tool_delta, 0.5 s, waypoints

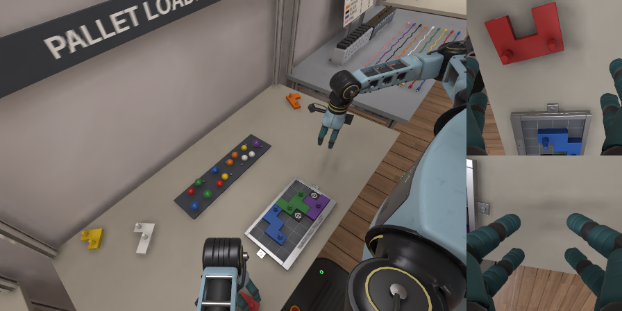R 291 640 602, 0 100 0, 50 0 87, 39, tips 19 -28 131, 19 28 131, -19 28 131, -19 -28 131. L -54 672 143, 0 100 1, -71 0 71, 112, tips 19 65 131, 19 -65 131, -19 -65 131, -19 65 131. Base. Camera 1651, -6 76 65, 100 8 0

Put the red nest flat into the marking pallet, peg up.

R500503500499500501501t500500500i500500500m500500500r500500499 L520473559500501470500t500500500i500500500m500500501r500500500
